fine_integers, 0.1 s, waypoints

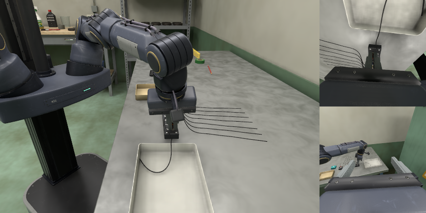R 343 -283 310, 92 38 -11, 39 -92 8, 110. L 623 21 38, -15 33 -93, -81 -58 -8, 3. Camera 862 -368 328, -52 72 -46, 81 59 0
34270,-28346,31019,-21427,-5093,-19426,11000,62275,2076,3818,-25648,13011,4201,310

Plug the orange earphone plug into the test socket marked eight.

34279,-28351,31025,-21424,-5105,-19438,11000,62274,2094,3394,-25704,13037,4195,0
